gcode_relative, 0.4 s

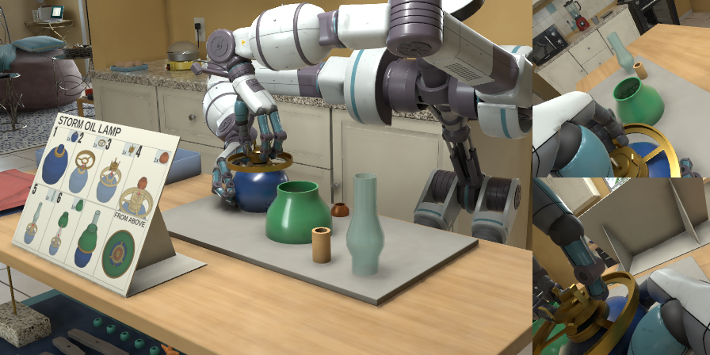R 641 -239 916, 23 86 -45, 97 -26 1, 119, tips 21 -19 149, 30 135 152, 6 125 155. L 645 -224 1011, 1 -1 -100, -25 -97 1, 53, tips 22 -22 153, 34 -94 155, 10 -97 155. Camera 1973 732 1418, -79 -55 -28, -56 82 -4

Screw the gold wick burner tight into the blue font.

T1 G91 G1 X0.0 Y0.0 Z0.0 A0.0 B0.0 C0.0 S113.3
T2 G91 G1 X-0.6 Y0.4 Z-0.2 A0.0 B0.0 C-8.5 S35.2
T2 M100 (thumb) 0.9 -11.8 -2.4
T2 M100 (index) -0.5 7.5 -0.6
T2 M100 (middle) -0.7 7.6 -1.8
